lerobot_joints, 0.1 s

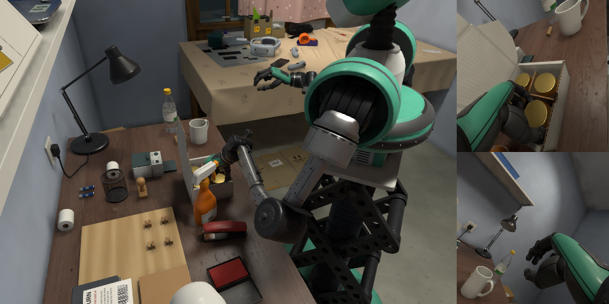R joints -31 54 12 119 12 12 38, 467 -286 265, 75 34 -57, 51 24 82, 13, tips 15 33 124, 24 61 125, 7 61 125, -10 40 66, -22 39 59. L joints 14 36 -44 113 7 -69 55, 423 117 63, -3 -7 -100, -100 -3 4, 34, tips 14 -14 124, 15 -82 125, 7 -45 62, -10 -43 56, -22 -42 51. Torso joints 312. Base. Camera -51 871 821, 40 -70 -58, -87 -50 0
{"right_j1.pos": -31.0, "right_j2.pos": 54.0, "right_j3.pos": 12.0, "right_j4.pos": 119.0, "right_j5.pos": 12.2, "right_j6.pos": 12.4, "right_j7.pos": 38.1, "right_grip.pos": 14, "right_thumb_x.pos": 15.2, "right_thumb_y.pos": 32.6, "right_thumb_z.pos": 124.3, "right_index_x.pos": 24.1, "right_index_y.pos": 60.8, "right_index_z.pos": 125.1, "right_middle_x.pos": 6.6, "right_middle_y.pos": 60.7, "right_middle_z.pos": 125.1, "right_ring_x.pos": -10.0, "right_ring_y.pos": 40.3, "right_ring_z.pos": 65.8, "right_little_x.pos": -21.6, "right_little_y.pos": 39.4, "right_little_z.pos": 59.5, "left_j1.pos": 13.9, "left_j2.pos": 35.9, "left_j3.pos": -43.5, "left_j4.pos": 113.0, "left_j5.pos": 7.4, "left_j6.pos": -69.3, "left_j7.pos": 55.3, "left_grip.pos": 36, "left_thumb_x.pos": 14.5, "left_thumb_y.pos": -14.1, "left_thumb_z.pos": 124.4, "left_index_x.pos": 14.9, "left_index_y.pos": -81.8, "left_index_z.pos": 125.4, "left_middle_x.pos": 6.5, "left_middle_y.pos": -45.2, "left_middle_z.pos": 62.5, "left_ring_x.pos": -10.4, "left_ring_y.pos": -43.1, "left_ring_z.pos": 55.7, "left_little_x.pos": -21.9, "left_little_y.pos": -41.6, "left_little_z.pos": 50.7, "t1.pos": 312.2, "forward.pos": 0.0, "left.pos": 0.0, "turn_left.pos": 0.0}

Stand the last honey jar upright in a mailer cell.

{"right_j1.pos": -31.0, "right_j2.pos": 54.0, "right_j3.pos": 12.0, "right_j4.pos": 119.0, "right_j5.pos": 12.2, "right_j6.pos": 12.4, "right_j7.pos": 38.1, "right_grip.pos": 14, "right_thumb_x.pos": 15.2, "right_thumb_y.pos": 32.7, "right_thumb_z.pos": 124.3, "right_index_x.pos": 24.1, "right_index_y.pos": 60.9, "right_index_z.pos": 125.1, "right_middle_x.pos": 6.6, "right_middle_y.pos": 60.8, "right_middle_z.pos": 125.1, "right_ring_x.pos": -10.1, "right_ring_y.pos": 40.1, "right_ring_z.pos": 65.5, "right_little_x.pos": -20.9, "right_little_y.pos": 39.3, "right_little_z.pos": 58.7, "left_j1.pos": 14.1, "left_j2.pos": 36.1, "left_j3.pos": -43.2, "left_j4.pos": 113.8, "left_j5.pos": 7.9, "left_j6.pos": -70.2, "left_j7.pos": 55.1, "left_grip.pos": 37, "left_thumb_x.pos": 14.4, "left_thumb_y.pos": -13.1, "left_thumb_z.pos": 124.4, "left_index_x.pos": 14.4, "left_index_y.pos": -83.2, "left_index_z.pos": 125.4, "left_middle_x.pos": 6.5, "left_middle_y.pos": -45.2, "left_middle_z.pos": 62.4, "left_ring_x.pos": -10.6, "left_ring_y.pos": -43.4, "left_ring_z.pos": 55.4, "left_little_x.pos": -21.5, "left_little_y.pos": -41.5, "left_little_z.pos": 50.8, "t1.pos": 312.2, "forward.pos": 0.1, "left.pos": -0.1, "turn_left.pos": 0.0}
